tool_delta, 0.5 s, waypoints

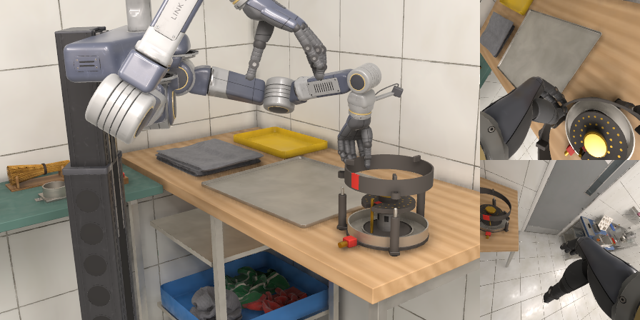R 71 157 1062, 0 100 0, 100 0 -4, 96, tips 15 -12 123, 21 106 124, 4 106 125, -13 107 122, -28 104 102. L 314 483 1560, 12 92 -37, 25 -39 -89, 0, tips 18 -41 124, 24 -55 125, 3 -54 125, -12 -48 121, -28 -62 109. Base. Camera 647, -1 28 96, 100 4 0

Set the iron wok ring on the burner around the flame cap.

R500499500500500500500 L500493522497499500500t503463479i496522490m502511494r500503498l500500500 B499500500
